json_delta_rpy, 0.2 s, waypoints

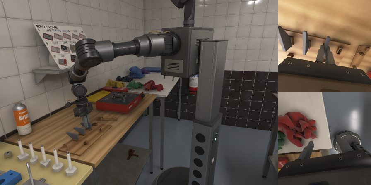R 403 -381 133, 16 -7 -98, -93 -34 -13, 76. L 379 561 40, -13 -4 -99, 34 -94 0, 7. Camera -444 1059 513, 62 -73 -30, -77 -64 -2

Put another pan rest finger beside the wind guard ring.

{"left": {"position": {"x": 3.1, "y": -4.0, "z": 12.8}, "rotation": {"roll": 0.0, "pitch": 0.0, "yaw": 1.0}, "grip": 0.00}}
